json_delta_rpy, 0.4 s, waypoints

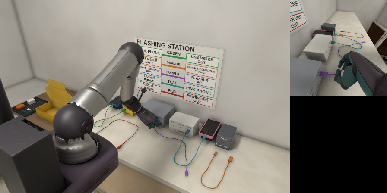R 616 52 999, 51 -3 -86, -17 -98 -7, 0, tips 17 36 106, 18 58 107, 6 44 74, -10 40 66, -21 39 59. Base. Camera -258 -480 1723, 73 50 -47, 56 -83 -2

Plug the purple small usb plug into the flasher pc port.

{"arm": {"position": {"x": -33.3, "y": -51.9, "z": 3.3}, "rotation": {"roll": -1.4, "pitch": -6.3, "yaw": -26.2}, "thumb": {"thumb_x": 0.5, "thumb_y": -0.1, "thumb_z": 0.7}, "index": {"index_x": 0.5, "index_y": 0.1, "index_z": 0.9}, "middle": {"middle_x": 0.0, "middle_y": 0.0, "middle_z": 0.6}, "ring": {"ring_x": 0.0, "ring_y": 0.1, "ring_z": 1.0}, "little": {"little_x": 0.0, "little_y": 0.0, "little_z": 0.9}}}
